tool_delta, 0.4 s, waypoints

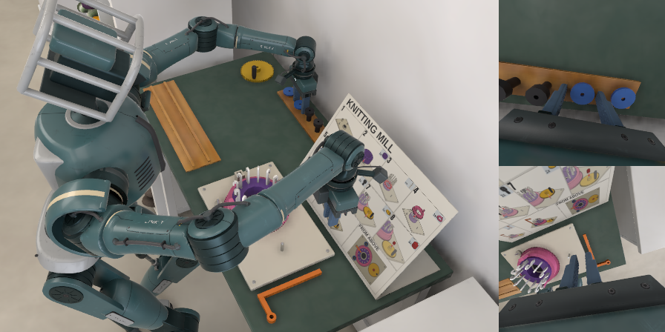R 175 921 678, 0 100 0, 29 0 -96, 14. L 161 1119 1270, 1 100 0, -33 1 94, 54. Base. Camera 1143, 0 74 67, 100 0 0

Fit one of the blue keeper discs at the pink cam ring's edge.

R500500500 L500500500500499500460 B500500500
